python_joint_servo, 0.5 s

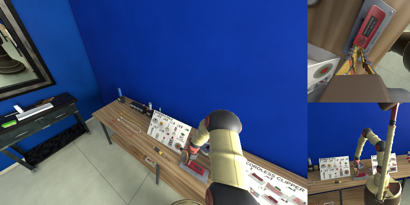R joints 24 15 46 99 0 20 80, 442 -186 70, -1 0 -100, -97 25 1, 14. Torso joints 306. Base. Camera 64 175 1014, 80 -13 -59, -16 -99 0
arm.servo_j([0.425, 0.256, 0.811, 1.734, -0.008, 0.345, 1.402])
arm.gripper.move(0.014)
torso.move(0.306)
base.move(0.000, 0.000, 0.000)

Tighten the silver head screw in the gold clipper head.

arm.servo_j([0.415, 0.265, 0.803, 1.730, -0.002, 0.343, 0.239])
